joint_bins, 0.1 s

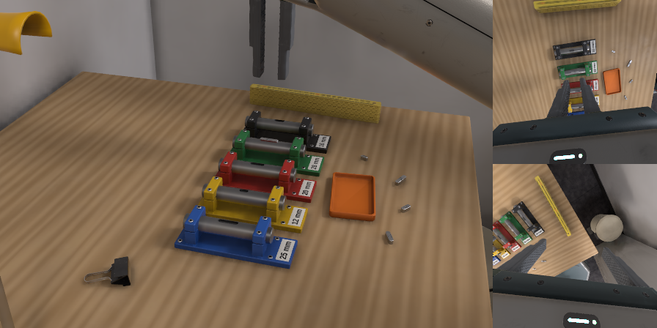R joints 118 1 -106 49 -59 97 -133, 707 9 1024, 0 0 -100, 0 -100 0, 128. L joints 119 34 -112 79 114 -90 -10, 684 265 952, 0 0 -100, -76 -65 0, 24. Torso joints 519. Camera 67 727 1259, 71 -48 -52, -56 -83 0

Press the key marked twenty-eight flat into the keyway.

done
